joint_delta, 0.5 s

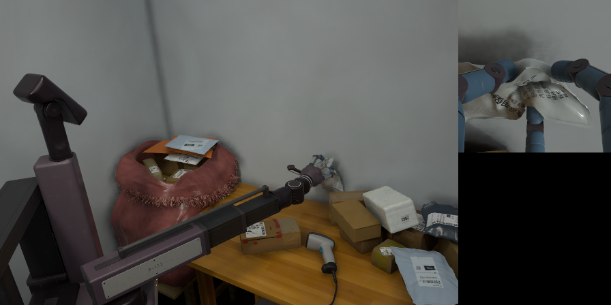R joints -25 127 127 90 -20 -45, 856 464 219, 71 71 0, 50 -50 70, 40, tips 0 -28 148, 22 13 147, -26 16 148. Torso joints 488. Camera 308 -1003 989, 11 91 -40, 98 -16 -10

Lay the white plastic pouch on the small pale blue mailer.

R500500500528500473485t500505498i497498499m506495499 T558
